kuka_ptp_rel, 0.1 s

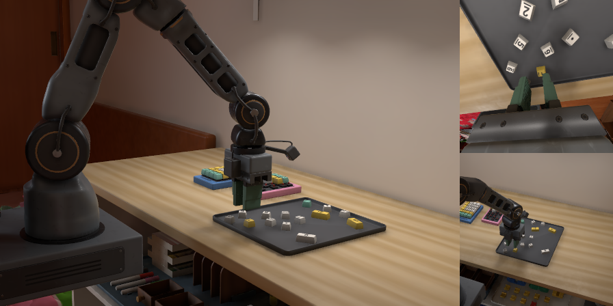R joints 22 15 124 1 41 -21, 398 -136 55, 0 1 -100, -2 -100 -1, 24. Torso joints 375. Base. Camera -307 -1103 407, 55 81 -21, 83 -56 2

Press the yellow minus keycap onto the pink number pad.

PTP_REL {A1 0.62, A2 0.14, A3 0.62, A4 0.01, A5 -0.78, A6 -0.62}
